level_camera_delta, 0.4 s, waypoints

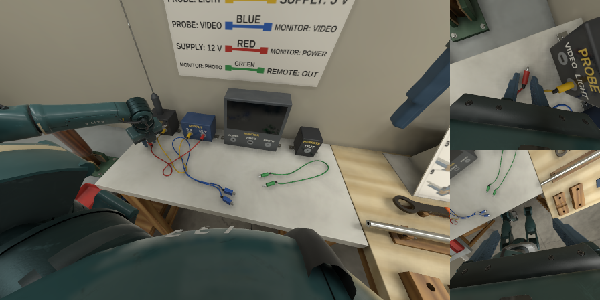R 257 94 120, 0 100 0, 90 0 -44, 110. L -318 430 464, -29 91 31, 72 -1 69, 24. Base. Head 26 46. Camera 1301, 0 72 70, 100 0 0

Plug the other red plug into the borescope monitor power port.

L500510500
